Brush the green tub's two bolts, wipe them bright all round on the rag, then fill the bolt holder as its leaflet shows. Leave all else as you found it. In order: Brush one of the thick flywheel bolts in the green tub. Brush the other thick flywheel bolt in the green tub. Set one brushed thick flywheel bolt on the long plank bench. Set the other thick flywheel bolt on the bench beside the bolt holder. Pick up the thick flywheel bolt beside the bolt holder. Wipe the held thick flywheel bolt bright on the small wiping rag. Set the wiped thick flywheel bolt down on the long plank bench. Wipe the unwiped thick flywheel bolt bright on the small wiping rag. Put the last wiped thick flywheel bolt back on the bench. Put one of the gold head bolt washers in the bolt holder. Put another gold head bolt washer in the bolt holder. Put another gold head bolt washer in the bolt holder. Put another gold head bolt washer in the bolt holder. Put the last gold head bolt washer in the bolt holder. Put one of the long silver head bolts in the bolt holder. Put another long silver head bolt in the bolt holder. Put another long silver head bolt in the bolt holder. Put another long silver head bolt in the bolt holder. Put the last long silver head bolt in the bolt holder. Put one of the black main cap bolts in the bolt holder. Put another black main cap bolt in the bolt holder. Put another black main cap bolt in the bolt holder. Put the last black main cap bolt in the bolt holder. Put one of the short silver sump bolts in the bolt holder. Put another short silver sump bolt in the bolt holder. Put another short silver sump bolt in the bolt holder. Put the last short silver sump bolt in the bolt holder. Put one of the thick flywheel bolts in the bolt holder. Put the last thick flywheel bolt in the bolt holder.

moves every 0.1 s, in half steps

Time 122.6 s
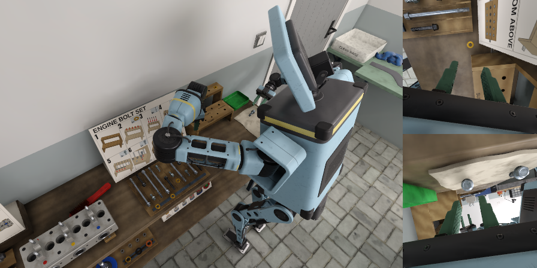C550 R598737509442542430577500436032e693677520 L505715438498600500459499591042e483657364

L519604465501458496500
L518594468499462498500
L513570476499472498500
L510544488501482497500
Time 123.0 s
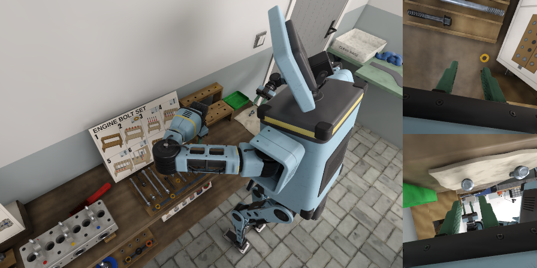C550 R598737509442542430577500436032e693677520 L508735431500600500436500577042e483667360

L504520494
L499506498500498500500
hold
L500500500
L500502500
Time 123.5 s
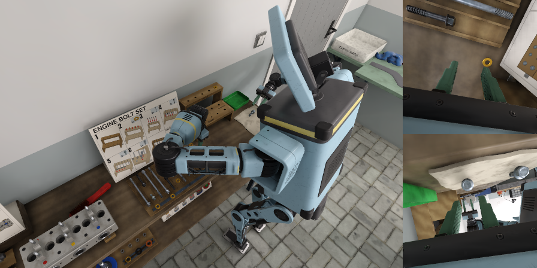C550 R598737509442542430577500436032e693677520 L509738430500600500433500574042e483669359

L494508507
L487518516e501500515
L482524521
L481526524
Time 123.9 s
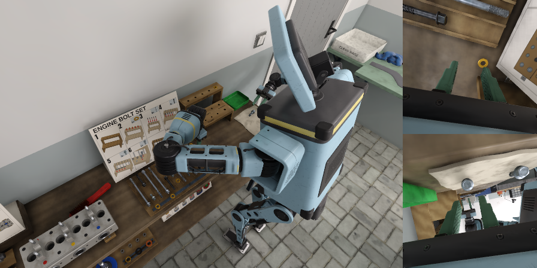C550 R598737509442542431577500436032e693677520 L506741433500600500433500574042e483669362

L484530521
L487530517
L491528510
L495526504
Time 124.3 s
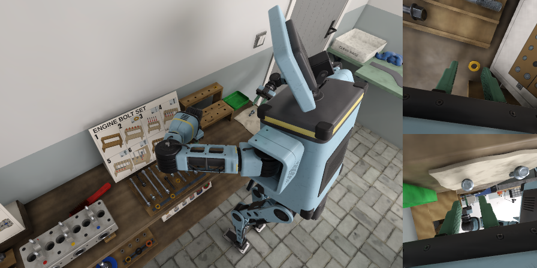C550 R598737509442542430577500436032e693677520 L503748437500600500433500574042e484673365

L499520503
L501514502
hold
hold
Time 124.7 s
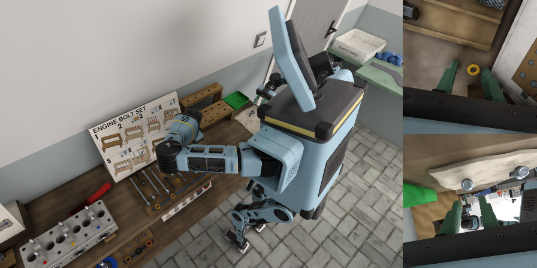C550 R598737509442542430577500436032e693677520 L503751437500600500433500574042e484674365

L499502498500500500460
L499502498500500500460
L502502499500500500466
hold
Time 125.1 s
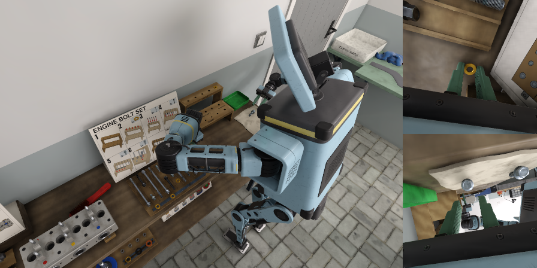C550 R598737509442542430577500436032e693677520 L503751437500600500433500574021e484674365

L500502500
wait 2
L503486497
L506466493
L515440484
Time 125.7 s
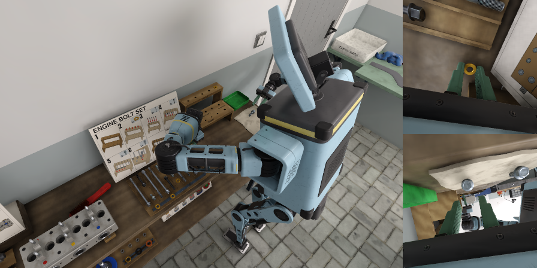C550 R598737509442542430577500436032e693677520 L504747436500600500433500574021e484673364

L524422478498502501500e493458481
L526412501498516501500e494452507
L524408532499532503500e498454535
L521410558499546503500e505456560
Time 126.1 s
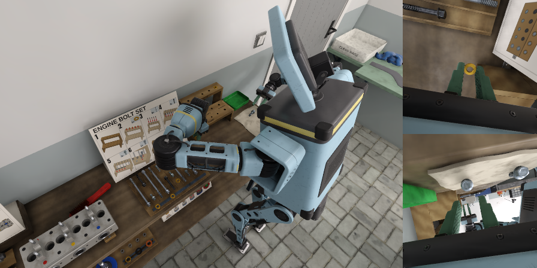C550 R598738509442542430577500436032e693677520 L509729437499600500442499582021e483664365

L517410577499554504500
L518414583501558504500
L518418585501558504500
L520426589501560504500
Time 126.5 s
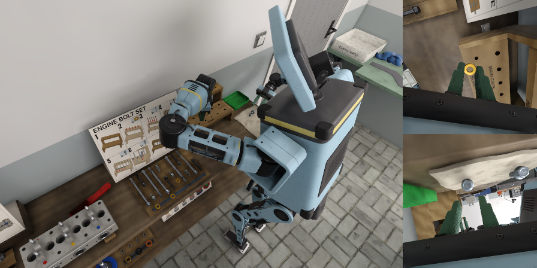C550 R598737509442542430577500436032e692677520 L513710454496600501482498598019e486655382

L521438592501564504500
L520454595502564506500e538472582
L520470595502564506500e544478580
L521484592502564506500
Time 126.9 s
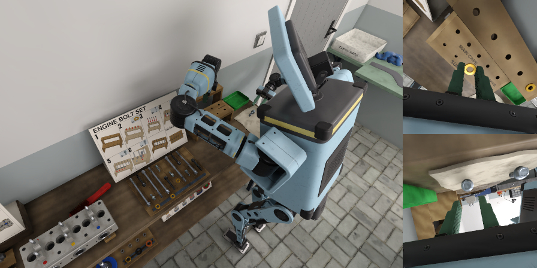C550 R598738509442542430577500436032e693677520 L518699475494600503530499595019e495649401

L520490595502564506500
L519502593502564506500
L518506585504558505500
L512518557503540503500
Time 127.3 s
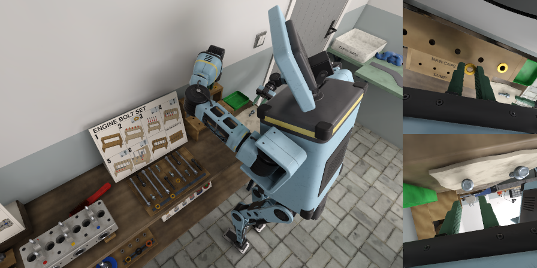C550 R598737509442542430577500436032e693677520 L522698495494600507570500572019e507650416

L504528528501520502500
L499522509
hold
hold
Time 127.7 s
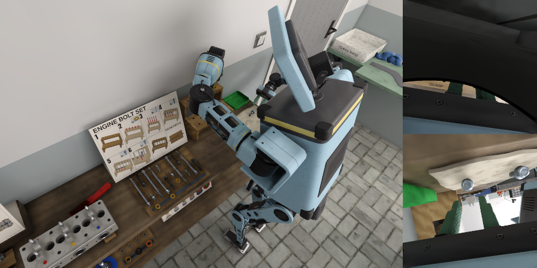C550 R598737509442542430577500436032e693677520 L523702498493599507576500565019e510652419

hold
L498506501
L498512501
L500512500
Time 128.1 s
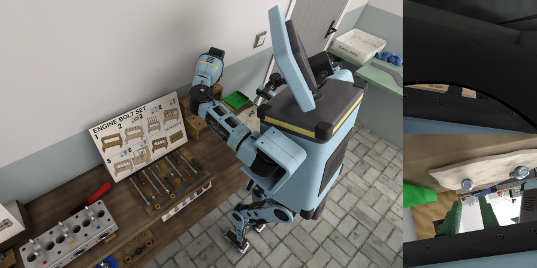C550 R598737509442542430577500436032e693677520 L523704499493600507576500565019e510653419

L500508500
L500506500
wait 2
L500502500500500500511
hold
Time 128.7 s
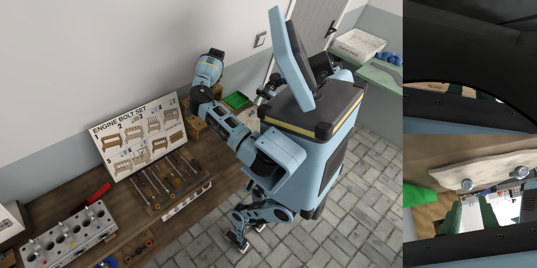C550 R598737509442542430577500436032e693677520 L523704499493599508576500565019e510653419

hold
hold
hold
hold
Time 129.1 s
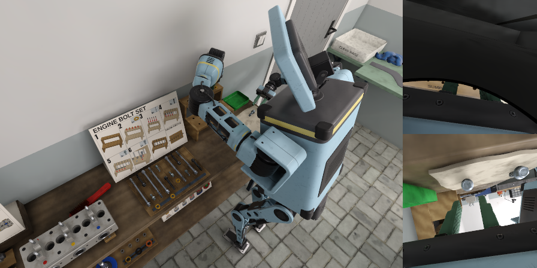C550 R598737509442542430577500436032e693677520 L523704499493599508576500565030e510653419

L497494497
L496478495e498480494
L492468473500490500485
L483470436499476498500
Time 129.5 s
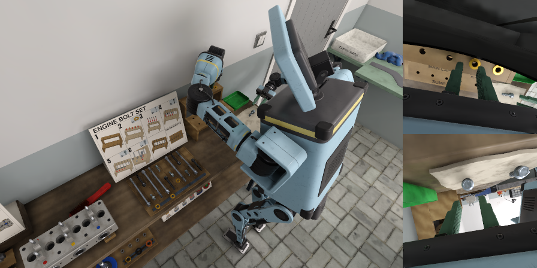C550 R598737509442542430577500436032e693677520 L522700494493599507572500569018e508650417

L471484404501464496500
L466492389501458496500
L464498383499456496500e436496400
L466500383497456497500e446494398
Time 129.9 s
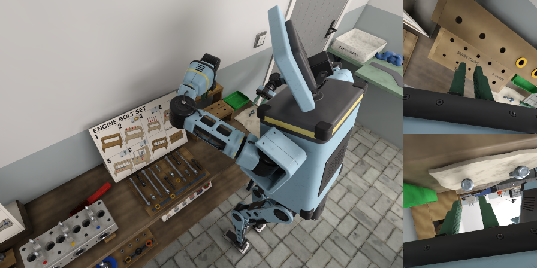C550 R598738509442542430577500436032e693677520 L514698470493600506547498588015e493649397

L467502382497454497500e455498395
L466506383499454496500e462504390
L466516383498456494500e470510388
L466528385498456494500
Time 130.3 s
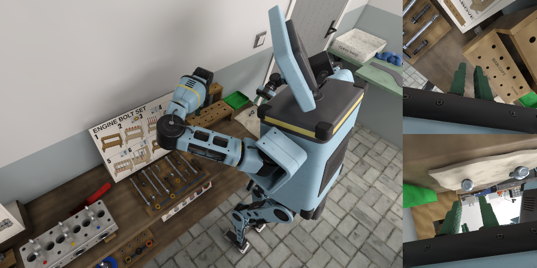C550 R598737509442542430577500436032e692677520 L507700445495600504515497599015e485650374

L468536390499456496500
L470550394499460496500
L470558400499462496500
L471564404497462497500
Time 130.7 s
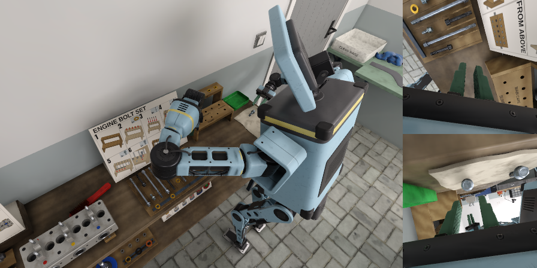C550 R598737509442542430577500436032e692677520 L500712422496600502484498599015e483656349

L472570406499464496500
L473570408499464498500
L473570408499464498500
L473568408499464496500
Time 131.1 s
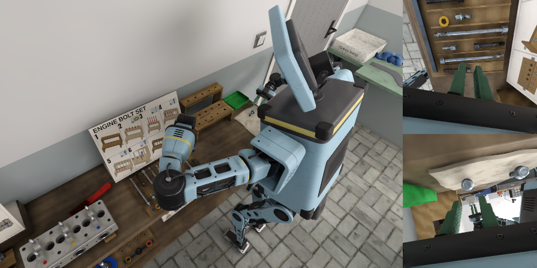C550 R598737509442542430577500436032e692677520 L494727401498600501458499591015e489662327

L473568410499464496500
L475566413499466498500
L478554427500472500500
L486536450500480500500
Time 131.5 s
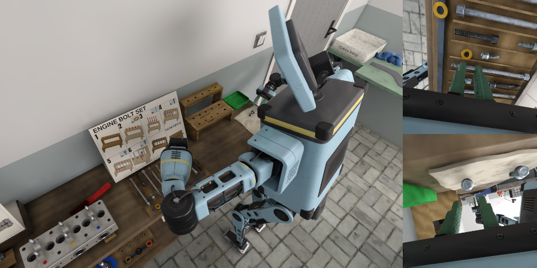C550 R598737509442542430577500436032e692677520 L489740383500600500438500578015e497664311

L492520473499490498500
L496508489500496500500
hold
hold
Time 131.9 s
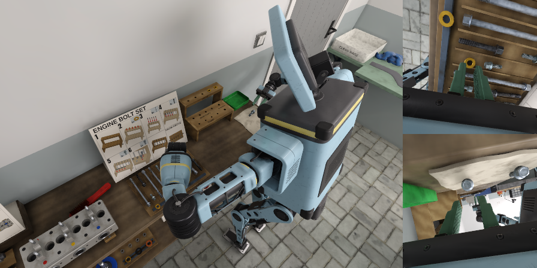C550 R598737509442542430577500436032e692677520 L489742381500600500435500576015e499664308

hold
L498512501
L496524499499502498500
L497530499
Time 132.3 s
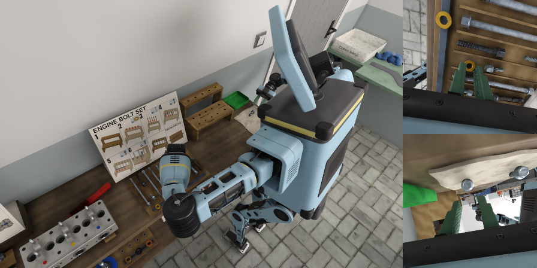C550 R598737509442542430577500436032e692677520 L488745381500600500436501577015e499664309

L497526499
L499514498
L500504500500500500514
hold
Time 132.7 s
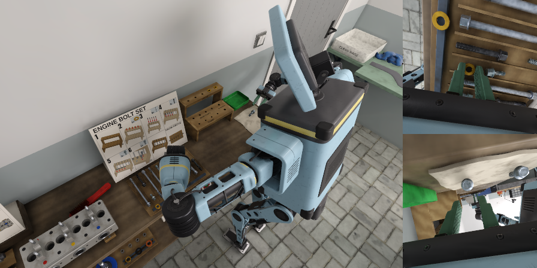C550 R598737509442542430577500436032e692677520 L488748381501600500436501577025e498665310

hold
hold
hold
L500504500
L500508500
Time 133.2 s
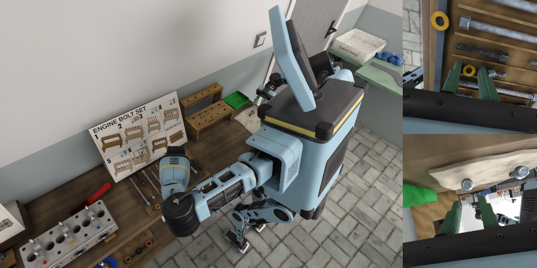C550 R598737509442542430577500436032e692677520 L488749381501600500436501577029e498665310

L500506500
hold
hold
L500502500500498500471
hold
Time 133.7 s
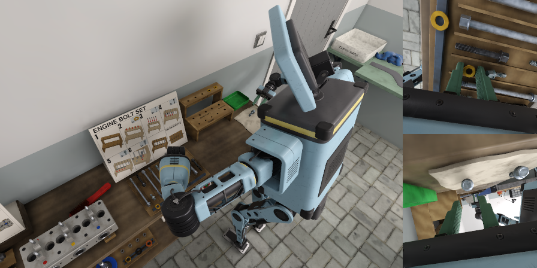C550 R598737509442542430577500436032e692677520 L488749381500600500435500576021e498666310

L500502500500500500500
hold
L500494500
L502478499
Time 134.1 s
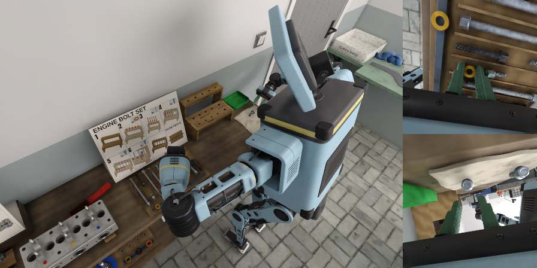C550 R598737509442542430577500436032e692677520 L488748381500600500436500576019e498665310

L502454512500506500500
L508434533501514502500
L514424557501524502500e475486537
L517426577499532503500
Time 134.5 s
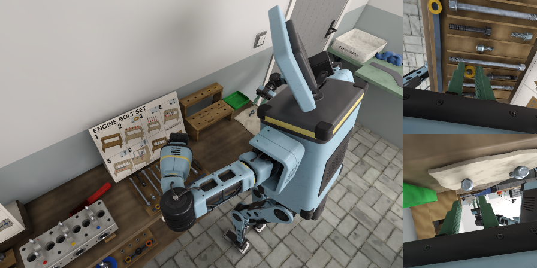C550 R598738509442542430577500436032e693677520 L490733390499600500446499584019e496663313

L520428589499536503500
L523430592501538502500
L523430592501538502500
L523430592501538502500
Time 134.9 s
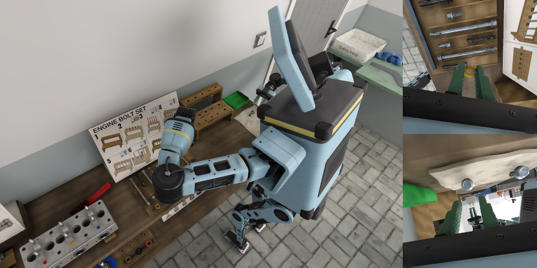C550 R598737509442542430577500436032e693677520 L495717410497600501473499596019e487660331

L521432592501538504500
L521434592501538504500
L522440596499540503500e489466604
L524448602499542504500e497466608
